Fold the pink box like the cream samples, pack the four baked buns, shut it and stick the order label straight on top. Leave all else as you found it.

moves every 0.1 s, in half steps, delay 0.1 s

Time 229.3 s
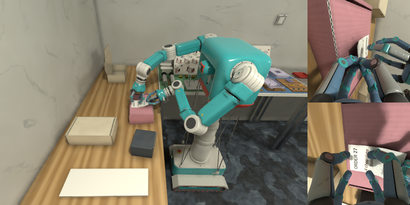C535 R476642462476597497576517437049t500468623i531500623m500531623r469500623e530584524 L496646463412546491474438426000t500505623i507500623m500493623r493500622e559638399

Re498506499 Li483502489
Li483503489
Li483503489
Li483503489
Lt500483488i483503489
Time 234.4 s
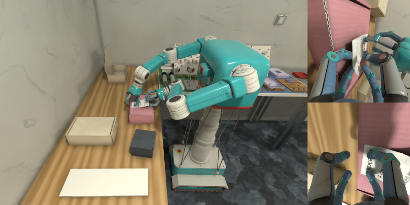C535 R469646460466594496574524437049t500468623i531500623m500531623r469500623e532587518 L496644463413549491472438426029t500521623i527500623m500479623r479500623e532606397

Ri504500501m500505502 L546480493505500470500
R501510502 L541474481507502462500i500500499
L525466464508504457500i498500500
R501508502m500506501 L515462450510504451500t500505499i501500500m500495500r495500500
R508492502502500494500 L508462438511504455500t500513500i510500500m500487500r487500500
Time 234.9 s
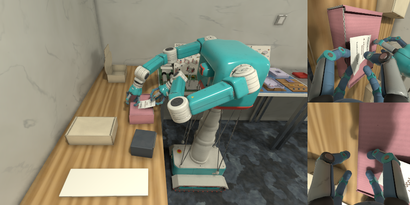C535 R469646460466594496574524437049t500468623i531500623m500531623r469500623e532587518 L505638457436577497452457424033t500523623i529500622m500477623r477500623e533603386

R518474503501500488500i504500500 L504464430509504461500t500520500i521500499m500479500r479500500
R544470505502500478500i501500499m500502500 L500468421509504469500t500522500i528500498m500477500r477500500
R568480509503500468500i498500499m500497499 L496470413507502475500i525500498
R579494508504500464500 L492472406506502479500i518500498
R575504507505500468500 L490474405508502481500i509500498
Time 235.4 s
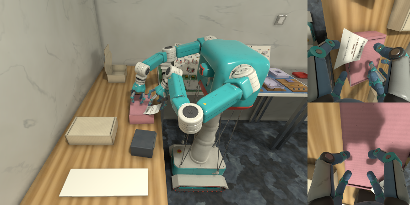C535 R482642462488599499578508438051t500468623i533500623m500533623r469500623e530586521 L505630435460592506440479423083t500548623i559500621m500452623r452500623e542595362

R550514506502502478500m500498500 L491474404507502483500i502500499
R522522504 L491476408505502483500i497500501
R508526500 L495482440503502488500i494500502
R502526499 L498492479i493500502
R500516500 Li492500502
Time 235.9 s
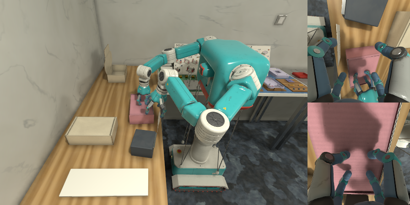C535 R489648462498600500578501437049t500468623i532500623m500532623r469500623e531590522 L503625417471595511437490423085t500549623i558500622m500451623r451500623e552589348

R501506502 Li492500501
Li493500501
Rr499500501 L500498500i494500501
hold
Li497500500
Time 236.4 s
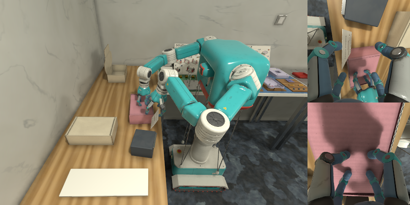C535 R489648462497600499578502437049t500468623i532500623m500531623r469500623e531590522 L503625417471595511437490423085t500549623i548500623m500451623r451500623e552589348

hold
Rr498500501
hold
Li501500500
hold
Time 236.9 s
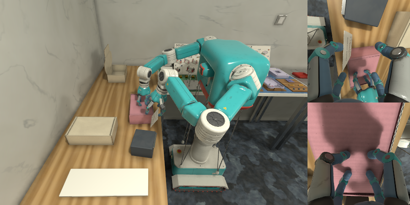C535 R489648462497600499578502437049t500468623i532500623m500531623r469500623e531590523 L503625417471595511437490423085t500549623i547500623m500451623r451500623e552589348

Li502500500
hold
Rr497500501 Li502500500
hold
hold
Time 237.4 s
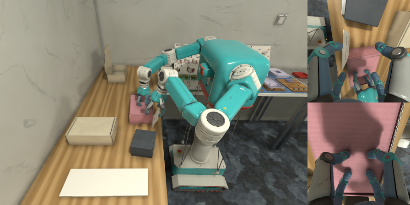C535 R489648462497600499578502437049t500468623i532500623m500531623r469500623e531590523 L503625417471595511437490423085t500550623i549500623m500451623r451500623e552589348

Li501500500
hold
R501498502 L500498500499500502500t500495500m500505500r505500500
R501478502502500501500t500500499r496500501e495482503 L501498502498498506500
R501458504501500504500 L503496503495498509500m500505500r505500500
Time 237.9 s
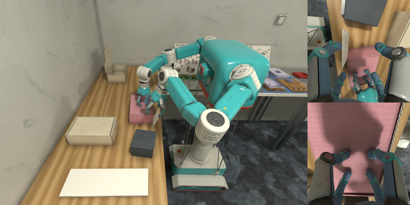C535 R489647462497600500578502437050t500468623i532500623m500531623r467500624e530589523 L503626417469595510438488422079t500546623i550500623m500454623r454500623e552589348

R499450516500498506500t500501500r500500499 L505494504495498511500t500495500m500505500r505500500
R496456534500498506500t500500501r502500500 L505494506494498513500t500495500m500505500r505500500
R490464555498500508500 L505496506492498512500t500495500m500505500r505500500
R489474572498500508500r502500500 L505496506493496510500t500495500m500505500r505500500
R488478584500500508500 L505496506495496511500t500495500m500505500r505500500
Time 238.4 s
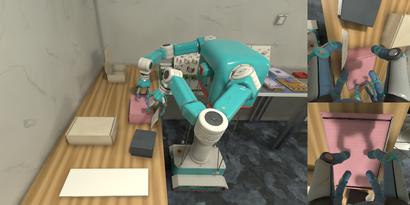C535 R486637474490600499578507438049t500468624i532500623m500531623r468500624e527585538 L504625418459591503442477422066t500539623i550500623m500460623r460500623e551589349

R487478586499500510500 L505496506494498513500t500495500m500505500r505500500
R487476586499500510500 L505496504494498513500t500495500m500505500r505500500
R488480576500500508500 L505496504495498511500t500495500m500505500r505500500
R493488544 L505496506493498510500t500495500m500505500r505500500
L505496504493498510500t500495500m500505500r505500500
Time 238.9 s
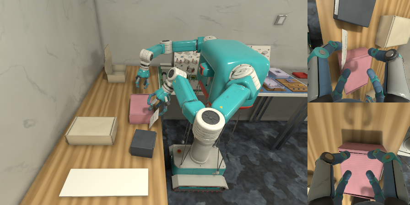C535 R483632493483598498577512438049t500468624i532500623m500531623r468500623e528584557 L504624419450586497446466423051t500532623i550500623m500467623r467500623e549590351

L503498503495498511500t500495500m500505500r505500500
L503498503497498512500t500495500m500505500r505500500
L505498506496498513500t500495500m500505500r505500500
L505500504496500513500t500495500m500505500r505500500
L505500504498500514500t500495500m500505500r505500500
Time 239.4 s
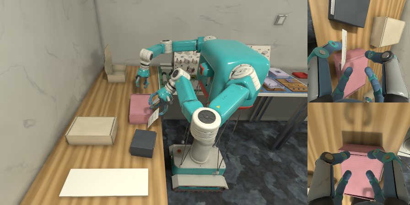C535 R483632493483599498577512438049t500468624i532500623m500531623r468500623e528584557 L504624420440580493452457424037t500524623i550500623m500474623r474500623e548591353

L505500504498500514500t500495500m500505500r505500500
L505498506498500514500t500495500m500505500r505500500
L505498506498500514500t500495500m500505500r505500500
L505500504498500514500t500495500m500505500r505500500
L505500504498500514500t500495500m500505500r505500500
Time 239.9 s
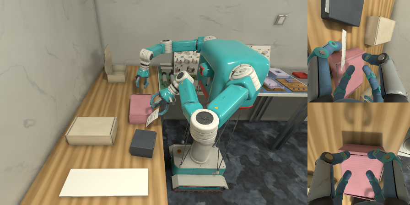C535 R483632493483599498577512438049t500468624i532500623m500531623r468500623e527584557 L505625421430571492458450424022t500516623i550500623m500481623r481500623e548594354

L503498503500500515500t500495500m500505500r505500500
L505498504500500515500t500495500m500505500r505500500
L505500504499500512500t500495500m500505500r505500500
L503500505499500512500t500495500m500506500r506500500
L503498503t500495500m500506500r506500500
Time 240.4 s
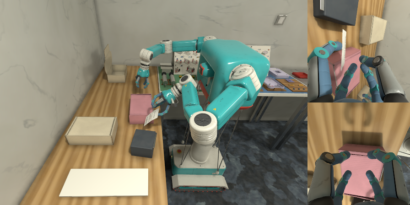C535 R483632493483599498577512438049t500468624i532500623m500531623r468500623e527584557 L505625422422562491464444425008t500509623i550500623m500488624r488500624e548597355

Lt500495500m500506500r506500500
Lt500495500m500506500r506500500
Lm500506499r507500499
Lt500497498i495500500m500505497r506500497
Lt500496497i494500500m500505496r507500495
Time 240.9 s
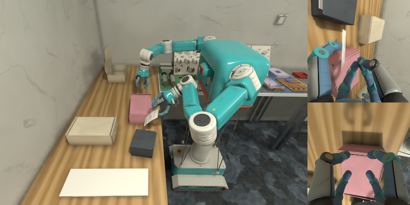C535 R483632493483599498577512438049t500468624i532500623m500531623r468500623e527584557 L506625422422561491465444425000t500505624i549500623m500493624r492500625e548597355

Lt500494497i492500500m500507496r509500495
hold
hold
hold
Li499500500m500507497
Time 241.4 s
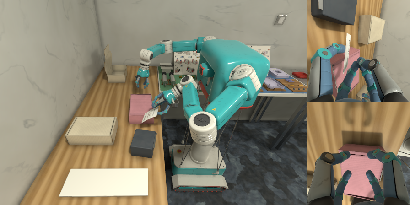C535 R483632493483599498577512438049t500468624i532500623m500531623r468500623e527584557 L506625422422561491465444425000t500504624i542500623m500494623r492500624e548597355

hold
Li499500500
hold
hold
Lr508500496
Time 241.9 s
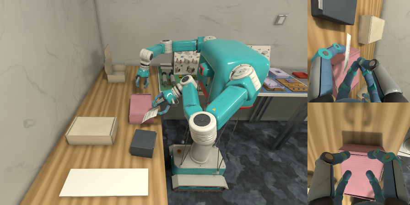C535 R483632493483599498577512438049t500468624i532500623m500531623r468500623e527584557 L506625422422561491465444425000t500505624i541500623m500494624r492500624e548597355

hold
Lt500495497
hold
hold
hold
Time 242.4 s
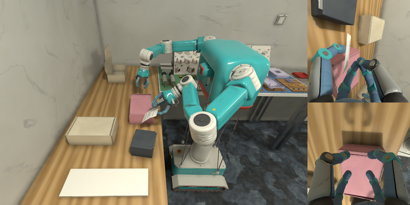C535 R483632493483599498577512438049t500468624i532500623m500531623r468500623e527584557 L506625422422561491465444425000t500505624i541500623m500494624r492500624e548597355

Lr507500496
Lt500495497
hold
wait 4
Lt500496497
Lr506500496
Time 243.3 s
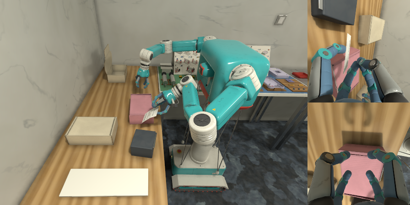C535 R483632493483599498577512438049t500468624i532500623m500531623r468500623e527584557 L506625422422561491465444425000t500505623i541500623m500494624r491500624e548597355

hold
Lr506500497
hold
hold
hold
hold
hold
hold
hold
hold
hold
hold
hold
hold
Lr506500497
hold
hold
hold
hold
hold
hold
hold
hold
hold
hold
hold
hold
hold
hold
Lr505500497
hold
Lt500496498
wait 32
L494482513499494504500
L488470526498486508500
L484470539496484507500
L482480547496486507500e451500573
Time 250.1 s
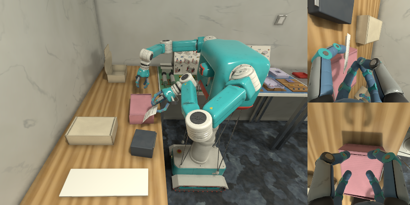C535 R483632493483599498577512438049t500468624i532500623m500531623r468500623e527584557 L504621426420559486471442424000t500505623i541500623m500495623r491500624e542598364

L479492556496486505500e445470582
L477500566497486503500e441440587
L473502569497488503500e449434589
L474504567497488503500e462452587
L476506568498488501500e473470592
